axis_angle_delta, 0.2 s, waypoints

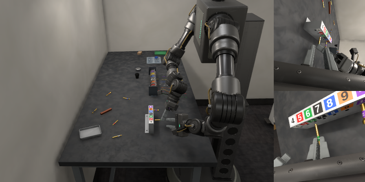R 318 195 52, 41 36 -83, 6 -93 -37, 5. L 285 285 95, 64 -65 -41, 3 -51 86, 24. Base. Camera 321 1231 835, 12 -86 -50, -99 -11 -4

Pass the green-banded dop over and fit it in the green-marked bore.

right position: 0.5 0.1 -0.1; gripper: 0.0
left position: 0.0 0.0 0.0
base: 0.0 0.0 0.0
